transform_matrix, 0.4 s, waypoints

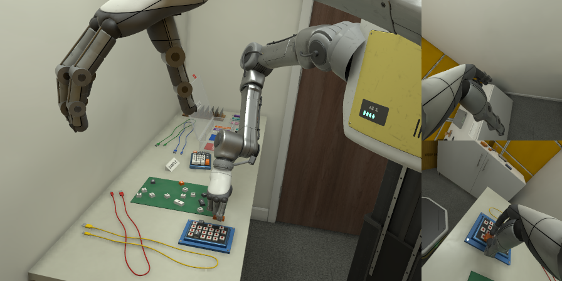R 280 -366 54, -2 -1 -100, 68 73 -2, 1, tips 18 38 123, 19 63 124, 7 48 67, -11 47 60. L 674 36 577, 0 0 -100, -100 0 0, 104, tips 9 10 133, 25 -112 135, 6 -113 135, -11 -113 131. Base. Camera 784 388 697, -47 -79 -39, -87 48 7
right matrix: -0.729 0.684 -0.017 0.280 0.684 0.729 -0.014 -0.366 0.003 -0.022 -1.000 0.054; gripper: 0.001; thumb: 0.018 0.038 0.123; index: 0.019 0.063 0.124; middle: 0.007 0.048 0.067; ring: -0.011 0.047 0.060
left matrix: 0.001 -1.000 -0.003 0.674 -1.000 -0.001 0.002 0.036 -0.002 0.003 -1.000 0.577; gripper: 0.104; thumb: 0.009 0.010 0.133; index: 0.025 -0.112 0.135; middle: 0.006 -0.113 0.135; ring: -0.011 -0.113 0.131
base: 0.000 0.000 0.000

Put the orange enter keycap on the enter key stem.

right matrix: -0.718 0.696 -0.015 0.278 0.696 0.717 -0.011 -0.348 0.003 -0.019 -1.000 0.044; gripper: 0.000; thumb: 0.019 0.046 0.120; index: 0.020 0.056 0.121
left matrix: 0.001 -1.000 -0.004 0.674 -1.000 -0.001 0.003 0.035 -0.003 0.004 -1.000 0.576
